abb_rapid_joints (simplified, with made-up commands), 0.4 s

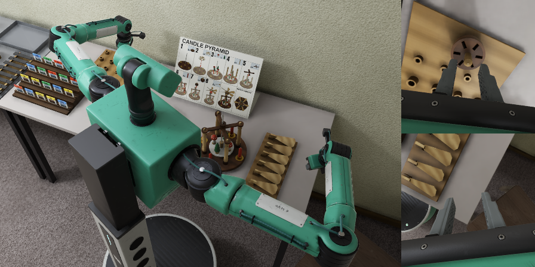R joints 100 79 -109 113 -80 59 -29, 526 -380 215, 21 35 -91, 85 -52 0, 40. L joints 87 84 -108 75 95 -70 -63, 471 725 109, -1 0 -100, -80 -60 0, 32. Torso joints 677. Base. Camera -389 -718 1473, 44 46 -77, 72 -70 -1
T_ROB_R: MoveAbsJ [99.9,79.2,-109.2,112.9,-80.1,58.8,-29.0], v10, fine, tool0;
T_ROB_R: g_MoveTo 39.8;
T_ROB_L: MoveAbsJ [87.0,83.8,-108.4,75.1,95.1,-69.6,-62.6], v10, fine, tool0;
T_ROB_L: g_MoveTo 32.4;
Set_torso [677.4];
Set_base [0.0,0.0,0.0];

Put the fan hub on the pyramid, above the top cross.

T_ROB_L: MoveAbsJ [85.4,83.4,-108.7,74.5,96.1,-67.4,-63.6], v30, fine, tool0;
Set_base [0.0,-0.1,0.0];
